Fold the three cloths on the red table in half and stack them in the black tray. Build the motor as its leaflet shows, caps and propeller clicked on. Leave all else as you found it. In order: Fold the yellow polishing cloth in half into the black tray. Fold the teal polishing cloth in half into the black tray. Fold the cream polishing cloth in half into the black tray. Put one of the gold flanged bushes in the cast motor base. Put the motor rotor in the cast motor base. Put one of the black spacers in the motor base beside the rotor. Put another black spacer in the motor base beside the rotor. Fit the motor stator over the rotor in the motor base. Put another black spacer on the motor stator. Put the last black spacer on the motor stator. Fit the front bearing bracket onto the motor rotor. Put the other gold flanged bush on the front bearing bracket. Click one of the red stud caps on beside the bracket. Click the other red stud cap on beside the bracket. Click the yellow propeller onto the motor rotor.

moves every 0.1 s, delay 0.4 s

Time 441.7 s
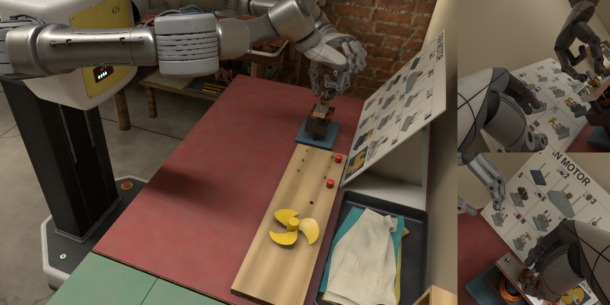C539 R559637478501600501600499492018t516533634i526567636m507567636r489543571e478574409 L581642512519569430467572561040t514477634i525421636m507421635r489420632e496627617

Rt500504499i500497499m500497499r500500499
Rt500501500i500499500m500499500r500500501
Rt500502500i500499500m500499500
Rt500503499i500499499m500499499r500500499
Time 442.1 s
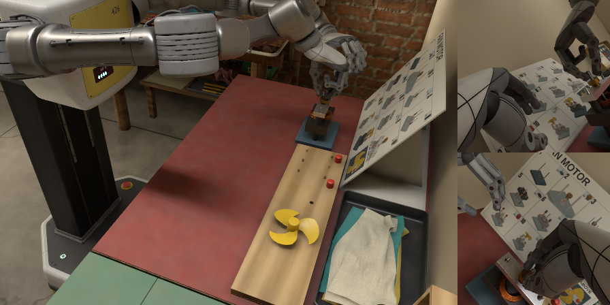C539 R559637478501600501600499492007t516538634i525561636m507561636r489543571e478574409 L581642512519569430467572561040t514477634i525421636m507421635r489420632e496627617

Rt500501500i500501500m500501500r499500500
Ri500501500m500501500r499500500
Rr500500501
R499500500
R499501500
R499502500
R498502499
R498502499
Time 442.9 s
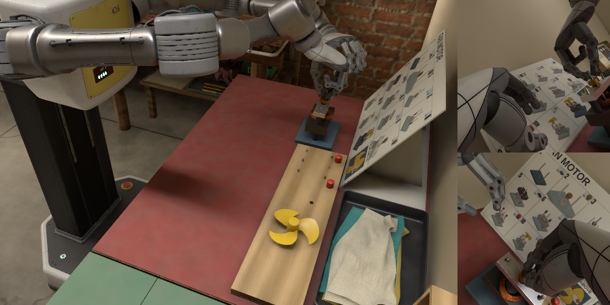C539 R559637478501600501600499492003t517541634i526560635m507560635r489543571e478574409 L581642512519569430467572561040t514477634i525421636m507421635r489420632e496627617

R499502499
R499503500
R498504500
R498505499
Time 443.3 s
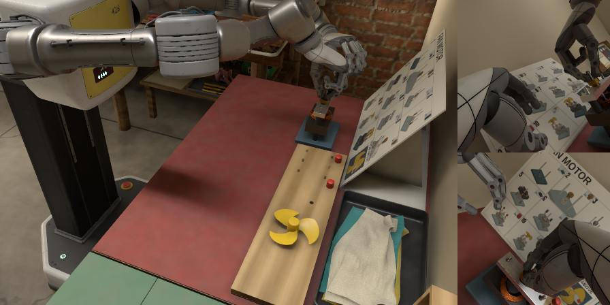C539 R559638479501600501600499492003t517541634i526560635m507560635r489543571e478575409 L581642512519569430467572561040t514477634i525421636m507421635r489420632e496627617

R498506499
R499507499
R498508499i500501501
R498509499
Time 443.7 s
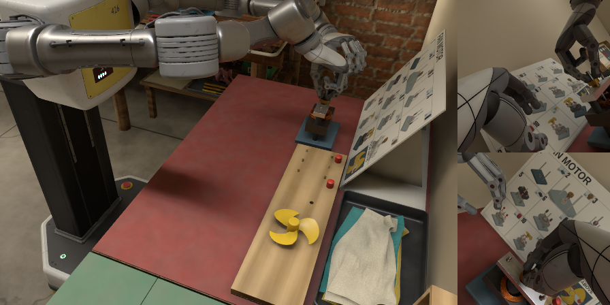C539 R559638479502600501600498492003t517541634i525560635m507560635r489543571e478575409 L581642512519569430467572561040t514477634i525421636m507421635r489420632e496627617

R498508499m501501501
Ri501502501
Rm501501502
Rm500502502
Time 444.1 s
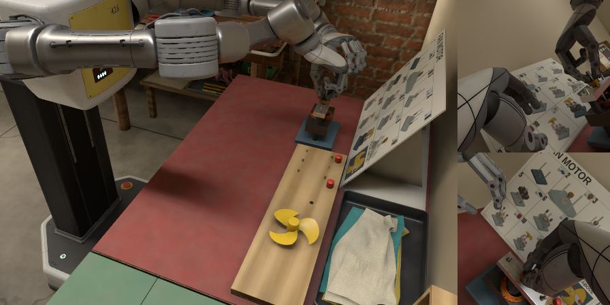C539 R559639479502600501600498492003t517540634i525559635m507560635r489543571e478576409 L581642512519569430467572561040t514477634i525421636m507421635r489420632e496627617

hold
R497508499i501503501
R497509499t500501500
R496510499m500503502
